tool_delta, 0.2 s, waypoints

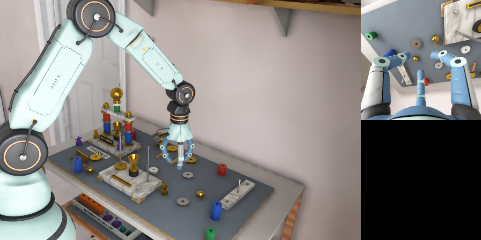R 27 569 925, 3 100 -2, -14 2 99, 48, tips 0 -32 147, 28 16 147, -27 16 147. Base. Camera 754, 3 41 91, 100 -6 0

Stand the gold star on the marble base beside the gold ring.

R510512516499501481501t500500500i500500500m500500500 B500500500
